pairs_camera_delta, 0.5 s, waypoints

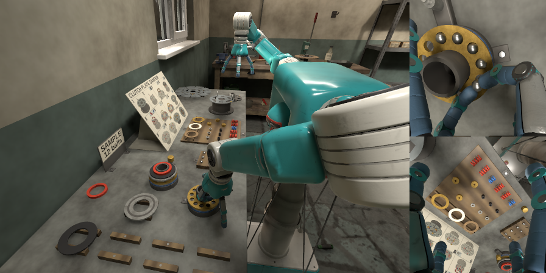R 162 -320 964, -1 86 51, -12 51 -85, 126, tips 0 -72 123, 71 0 123, 0 71 123, -71 0 123. L 27 189 597, -10 70 71, 94 -17 30, 8, tips 0 11 110, 82 0 119, 0 -10 110, -82 0 119. Camera 1366, 1 -86 -51

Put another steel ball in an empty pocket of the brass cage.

R: position x=+0 y=+0 z=+0 index index_x=+0 index_y=+0 index_z=+0 middle middle_x=+0 middle_y=+0 middle_z=+0 ring ring_x=+0 ring_y=+0 ring_z=+0 | L: position x=+0 y=+11 z=+7 rotation rx=+0.0 ry=-0.4 rz=-0.3 grip=+2 thumb thumb_x=+0 thumb_y=+2 thumb_z=+0 index index_x=+0 index_y=+0 index_z=+0 middle middle_x=+0 middle_y=-2 middle_z=+0 ring ring_x=-1 ring_y=+0 ring_z=-1
